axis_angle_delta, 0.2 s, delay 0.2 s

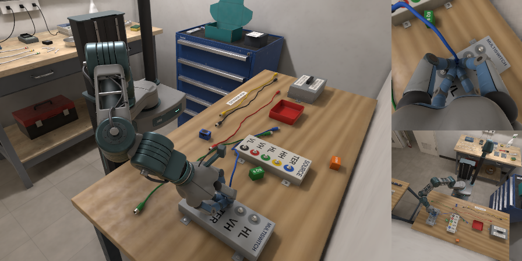R 619 -221 57, 37 54 -76, 35 -84 -43, 4, tips 0 -15 153, 18 0 156, 0 8 157, -7 0 157. Base. Camera 816 -606 583, -49 65 -58, 79 62 2

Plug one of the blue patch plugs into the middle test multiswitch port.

position: 0.0 0.0 -0.9; rotation: -0.38 0.89 -0.25 1.0; gripper: 0.0; thumb: 0.0 3.0 -2.2; index: -4.9 0.0 -4.7; middle: 0.0 -4.8 -5.3; ring: 4.7 0.0 -5.3
base: 0.0 0.0 0.0
